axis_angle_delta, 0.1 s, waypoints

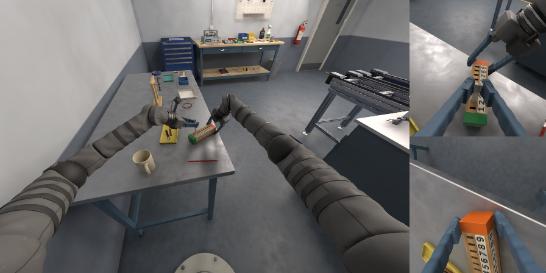R 782 -34 33, 34 29 -89, -68 -59 -45, 58. L 709 68 120, 53 -62 -57, -76 -65 0, 12. Camera 103 2 583, 73 1 -68, 2 -100 0

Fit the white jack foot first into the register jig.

right position: 0.1 -0.1 -0.4; rotation: 0.20 -0.60 -0.78 0.3; gripper: 5.5
left position: 0.1 0.0 1.6; rotation: 0.01 0.08 1.00 0.9; gripper: 0.0
